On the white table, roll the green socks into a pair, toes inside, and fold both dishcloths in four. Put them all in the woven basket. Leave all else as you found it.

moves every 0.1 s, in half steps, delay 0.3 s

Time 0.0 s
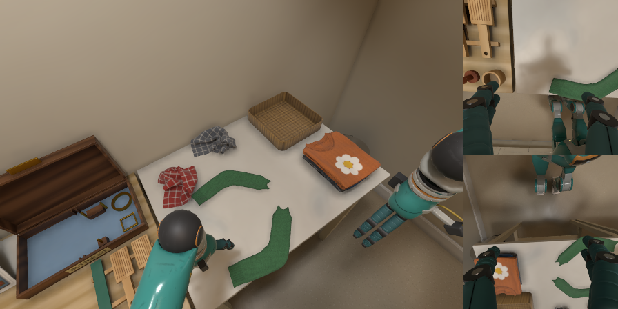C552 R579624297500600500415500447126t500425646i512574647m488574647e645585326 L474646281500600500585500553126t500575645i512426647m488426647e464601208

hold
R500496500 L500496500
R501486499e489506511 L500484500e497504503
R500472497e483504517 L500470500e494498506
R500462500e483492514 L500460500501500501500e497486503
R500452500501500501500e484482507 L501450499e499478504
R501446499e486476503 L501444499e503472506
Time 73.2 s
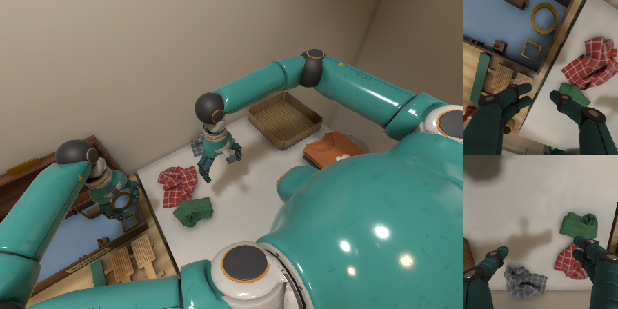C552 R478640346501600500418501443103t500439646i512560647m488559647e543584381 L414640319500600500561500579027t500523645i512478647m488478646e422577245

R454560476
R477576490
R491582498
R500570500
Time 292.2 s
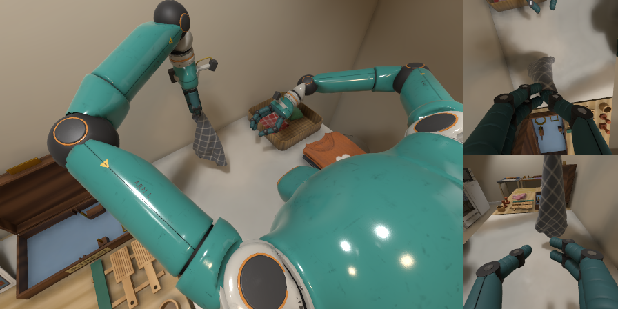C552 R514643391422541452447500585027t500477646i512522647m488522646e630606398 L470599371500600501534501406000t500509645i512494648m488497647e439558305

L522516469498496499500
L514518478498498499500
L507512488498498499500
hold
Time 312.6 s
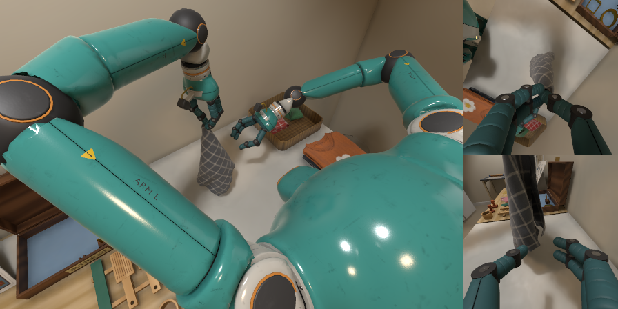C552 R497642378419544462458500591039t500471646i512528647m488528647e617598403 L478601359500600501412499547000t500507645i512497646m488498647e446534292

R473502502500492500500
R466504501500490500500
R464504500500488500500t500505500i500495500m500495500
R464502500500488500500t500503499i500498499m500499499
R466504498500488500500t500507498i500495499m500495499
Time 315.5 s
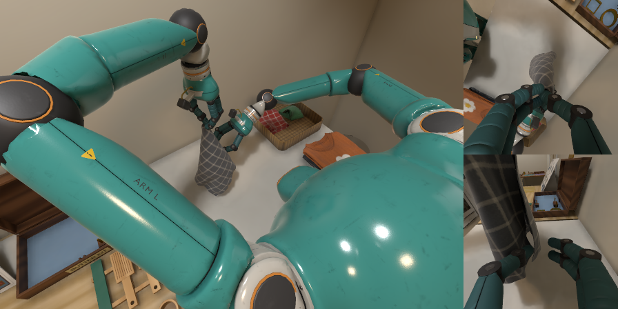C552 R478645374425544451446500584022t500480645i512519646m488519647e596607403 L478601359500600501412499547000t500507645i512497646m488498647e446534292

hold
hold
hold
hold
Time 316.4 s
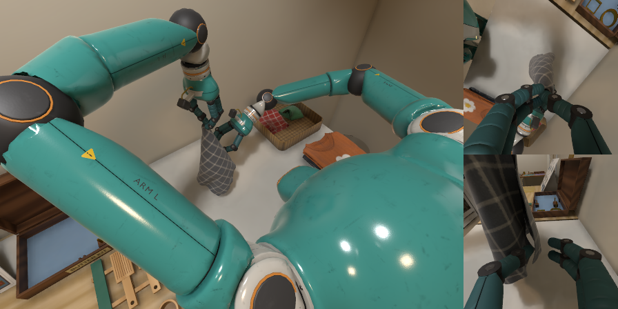C552 R478645374425544451446500584022t500480645i512519646m488519647e596607403 L478601359500600501412499547000t500507645i512497646m488498647e446534292

hold
R497502498t500505500i500496500m500495500e494494501
R495506493
R493508492i500496500m500495500
R495510493t500505500i500495500m500494500
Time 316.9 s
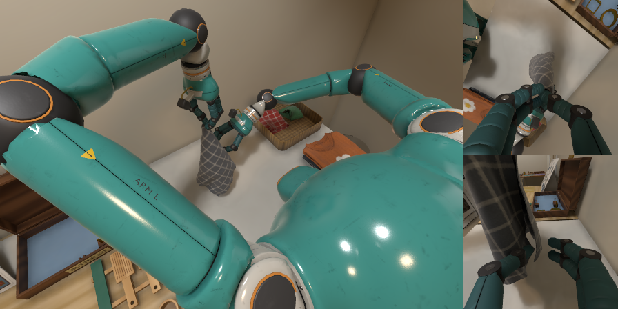C552 R478645374425544451446500584022t500480645i512519646m488519647e595607403 L478601359500600501412499547000t500507645i512497646m488498647e446534291

R497506495t500505500m500495500
R498502496t500505500i500496500m500494500
Rt500505500i500495500m500494500
R498500499t500505500m500494500
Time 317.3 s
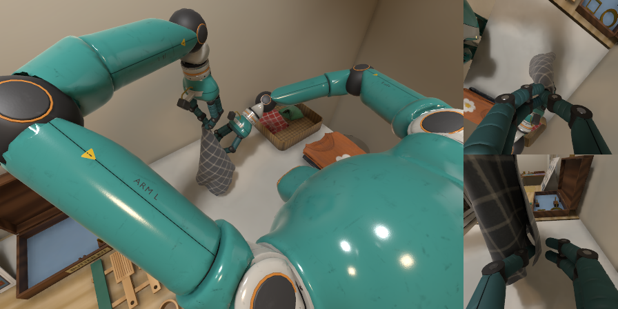C552 R477647372425544451446500584010t500486645i512514646m488513647e594607402 L478601359500600500412500547000t500507645i512497646m488498647e446534292

Rt500505500i500495500m500494500
R501500498t500505500i500495500m500494500
R501500498t500505500i500495500m500494499
Rt500506500i500495500
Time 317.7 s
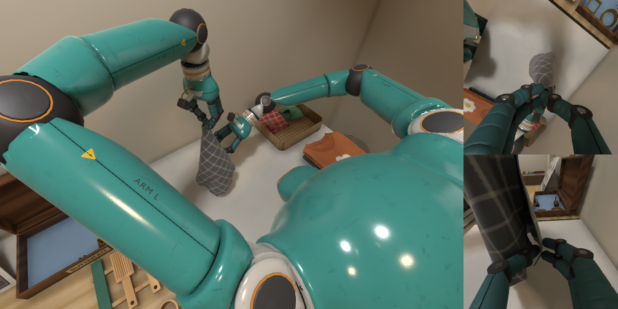C552 R477647372425544451446500584000t500492645i512510647m488506647e594607402 L478601359500600501412499547000t500507645i512497646m488498647e446534292

Rt500502499i500494500
Rt500504498i500496499m500495498
Rt500509496i500494497m500491496
Rt500515493i500491495m500487494
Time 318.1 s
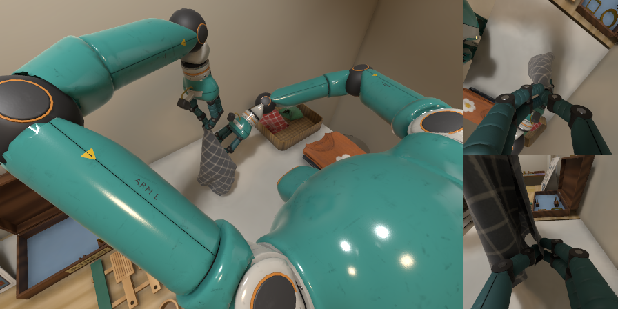C552 R477647372425544451446500584000t500493647i512506648m488506649e594607402 L478601359500600501412499547000t500507645i512497646m488498647e446534292

Rt500518491i500489494m500485493
hold
hold
Rt500516492
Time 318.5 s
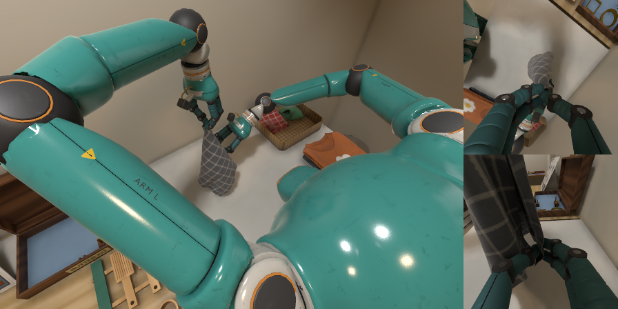C552 R477647372425544451446500584000t500494647i512505647m488505648e594607402 L478601359500600501412499547000t500507645i512497646m488498647e446534292

hold
hold
hold
hold
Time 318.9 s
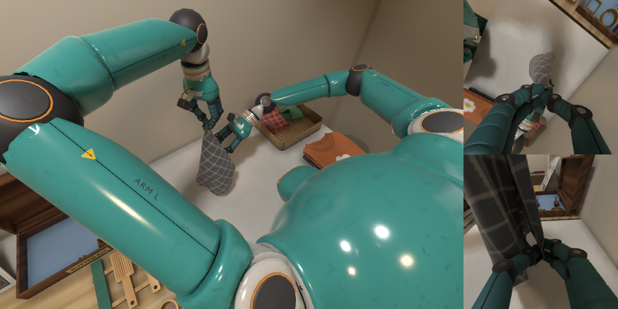C552 R477647371425544451446500584000t500494646i512504647m488505648e594607402 L478601359500600501412499547000t500507645i512497646m488498647e446534291

hold
hold
hold
hold
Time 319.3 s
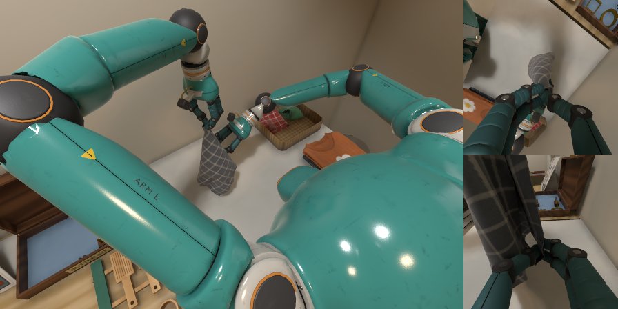C552 R477647371425544451446500584000t500494646i512504647m488505648e594607402 L478601359500600501412499547000t500507645i512497646m488498647e446534291

hold
R510494497504500495500 L496498489499526502500i500510495
R522486494509500489500 L493498477498554503500
R526482493511500483500 L489496471496572505500t500487494i500509496
R527482491512500481500 L488498470496580505500t500488494m500511495e484508482
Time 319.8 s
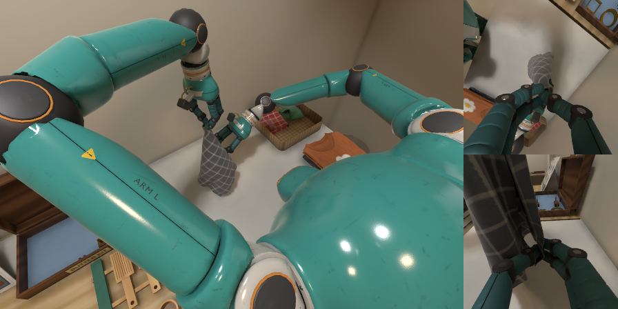C552 R477647371425544451446500584000t500494646i512504647m488505648e594606403 L478601359499600500413499549000t500507645i512497646m488498647e446535291

R529482492512500481500 L489498469498582506500e484506478
R531482493512500481500 L489496469498584506500e480512477
R531478493513500480500 L489498469496584505500e481510475
R529480492512500479500 L489504469496584505500
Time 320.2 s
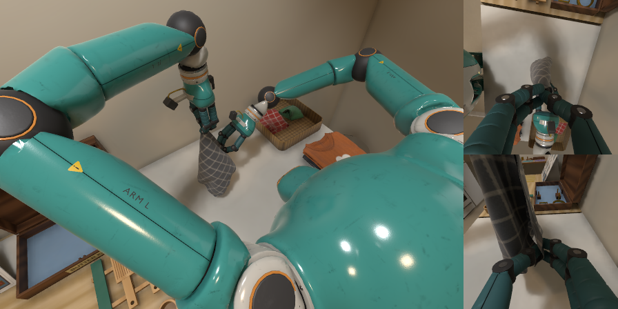C552 R483643370431557456446500584000t500494646i512504647m488505648e595589405 L475600353496600499452499588000t500507645i512498646m488498647e442537287

R530474491510500480500 L489508469501584506500
R533472490512500481500e498428486 L486514469503584505500
R531468489513500480500 L485518470503584505500
R530466488513498480500 L485520470505584504500
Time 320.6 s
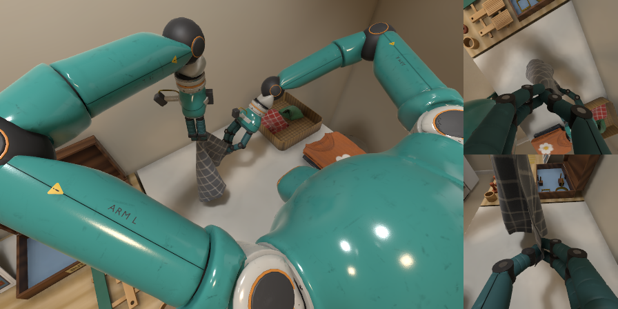C552 R490639368440570462446500584000t500494646i512504647m488505648e595573403 L473600346491600502515499599000t500507645i512498646m488498647e437540280

R531466489512498481500 L487522472505584504500e475524447
R531468489512500481500 L487522472505582504500e482520448
R530468488512500481500 L488522473505582504500
R527468485512500479500 L490524474505584504500
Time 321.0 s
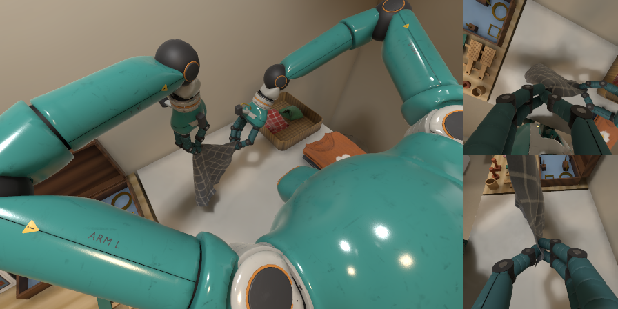C552 R497632366451582469446500584000t500494646i512504647m488505648e595559399 L469604339492599511571498570000t500507645i512498646m488498647e431546270

R522470482512500479500 L491526475506586502500
R519470479512500481500 L496526479506586499500
R517472478512500481500 L499526482505584497500
R516474477512500481500 L501526483505584497500e493520464
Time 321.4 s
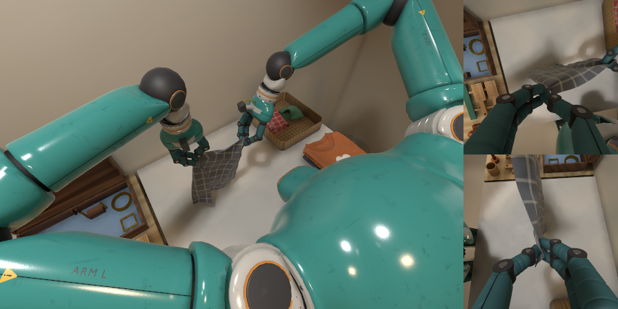C552 R504626363464590477447500585000t500494646i512504647m488505648e593549395 L467610334498598518599500514000t500507645i512499646m488498647e427553259

R514474478512500481500 L498526483507584498500e498518470
R513474480510500480500 L500524484507582498500e496516479
R512478481509500482500 L500524487505570497500e496514489
R511478483508500486500 L499518492504556498500
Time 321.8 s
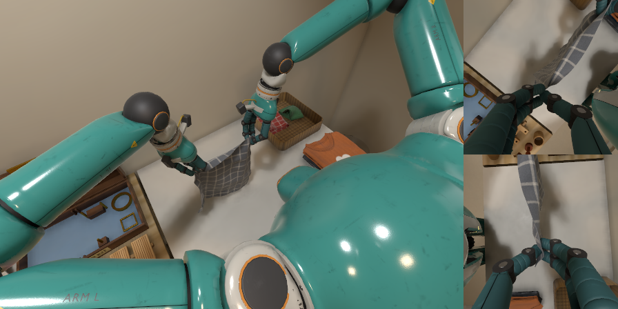C552 R508620359477596486447499585000t500494646i512504647m488505648e589540389 L467615330512597519588499452000t500507645i512499646m488497647e426558251

L501510493503532500500
L500504497
R502500501 L498500499500502500500
hold
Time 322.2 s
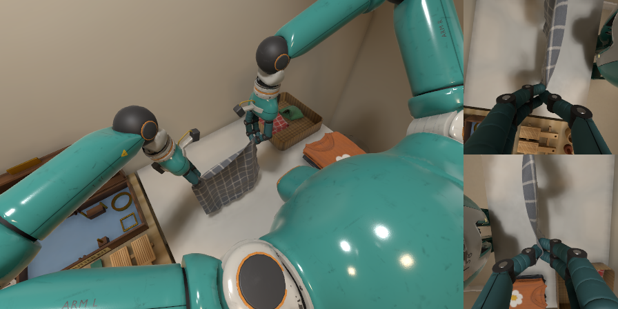C552 R511615355488599493447500585000t500494646i512504647m488505648e585535385 L467620327522597514555500417000t500507645i512499646m488497647e425560250

hold
hold
hold
hold
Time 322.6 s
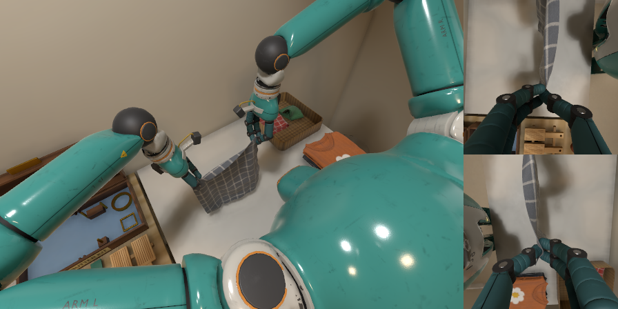C552 R511615355488599493447500585000t500494646i512504647m488505648e584535385 L467620327522596514553500415000t500507645i512499646m488497647e425560250

hold
hold
hold
hold
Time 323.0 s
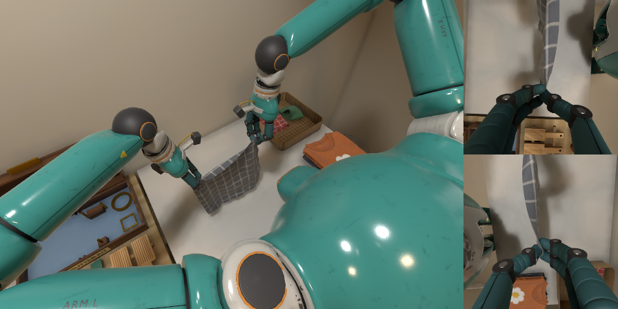C552 R511615355488599493447500585000t500494646i512504647m488505648e584535385 L467620327522596514553500415000t500507645i512499646m488497647e425560250

hold
hold
hold
hold
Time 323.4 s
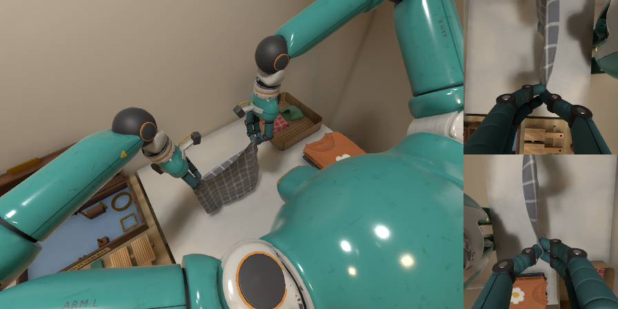C552 R511615355488599493447500585000t500494646i512504647m488505648e584535385 L467620327522596514553500415000t500507645i512499646m488497647e425560250

hold
hold
hold
hold
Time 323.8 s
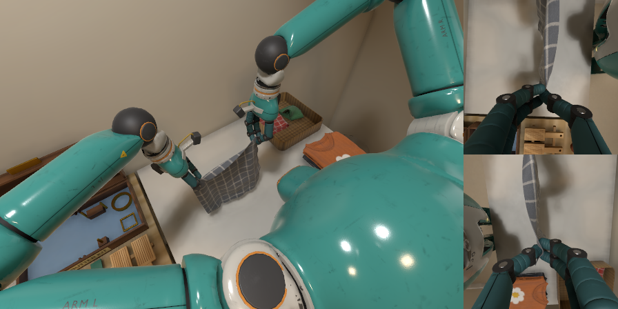C552 R511615355488599493447500585000t500494646i512504647m488505648e584535385 L467620327522596514553500415000t500507645i512499646m488497647e425560250

hold
hold
hold
hold
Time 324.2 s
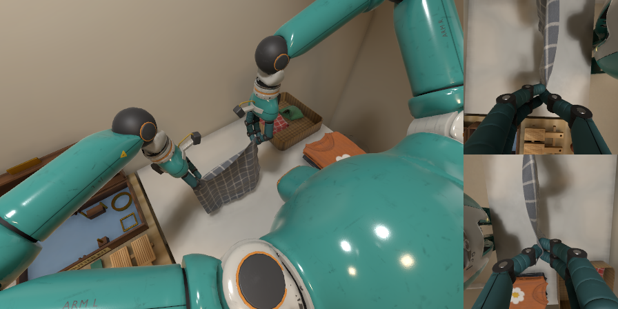C552 R511615355488599493447500585000t500494646i512504647m488505648e584535385 L467620327522596514553500415000t500507645i512499646m488497647e425560250

hold
hold
hold
hold
